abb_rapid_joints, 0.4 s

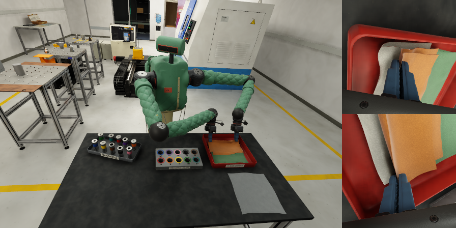R joints 81 5 -100 117 56 -101 37, 542 194 890, 43 -12 -89, 86 -23 45, 2. L joints 71 84 -89 133 57 -57 -47, 597 401 891, 44 -12 -89, 86 -24 45, 2. Torso joints 674. Base. Camera 1300 -473 1747, -77 32 -56, 34 94 7
T_ROB_R: MoveAbsJ [81.4,5.3,-99.8,117.0,56.1,-101.4,37.1], vmax, fine, tool0;
T_ROB_R: g_MoveTo 2.4;
T_ROB_L: MoveAbsJ [71.1,83.6,-89.3,133.0,56.9,-57.2,-47.1], vmax, fine, tool0;
T_ROB_L: g_MoveTo 2.3;
Set_torso [673.6];
Set_base [0.0,0.0,0.0];

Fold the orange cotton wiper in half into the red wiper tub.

T_ROB_R: MoveAbsJ [81.3,5.1,-99.9,117.3,55.7,-101.4,37.5], vmax, fine, tool0;
T_ROB_R: g_MoveTo 22.4;
T_ROB_L: MoveAbsJ [71.0,83.8,-89.3,133.4,56.9,-57.2,-47.0], vmax, fine, tool0;
T_ROB_L: g_MoveTo 22.3;
